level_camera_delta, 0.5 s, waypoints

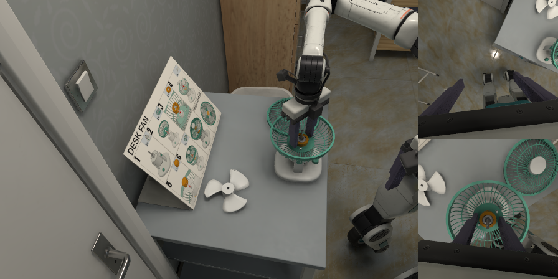R 182 789 642, 0 100 0, 84 -1 55, 53. L 316 600 287, 0 100 0, -33 0 94, 128. Base. Camera 926, -9 76 64, 99 12 0

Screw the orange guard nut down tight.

R500500500499384500500 L500500500 B500500500
